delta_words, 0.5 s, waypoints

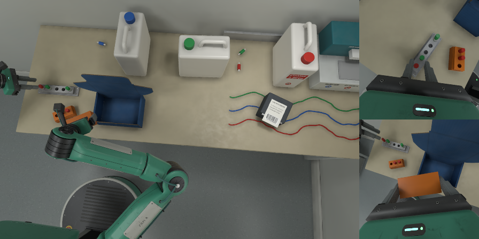R -387 801 155, -18 87 46, 92 -1 39, 99. L -705 966 374, 54 82 21, 38 -1 -92, 29. Base. Camera 1883, -2 98 20, 100 2 0

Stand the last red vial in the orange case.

R right 0 close 14 L left 1 down 44 away 4 tipaway 0 B500500500
